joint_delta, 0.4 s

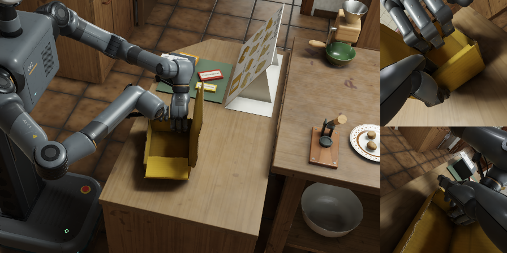R joints 62 49 -58 107 92 -63 -38, 533 0 895, 14 -2 -99, -17 99 -4, 0, tips 67 95 79, 27 81 105, 6 85 111, -16 79 106. L joints 35 33 -28 96 69 -78 -39, 586 88 829, 5 -1 -100, -19 98 -2, 5, tips 17 -38 122, 25 -59 123, 6 -60 124, -14 -60 121. Torso joints 596. Base. Camera 861 -1195 2179, -12 69 -72, 98 21 4

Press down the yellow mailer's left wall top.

R502465482477477512505500t500500500i500501501m500500500r500500500 L498500499497500501499495t502494499i500503500m500502499r500501500 B500500500
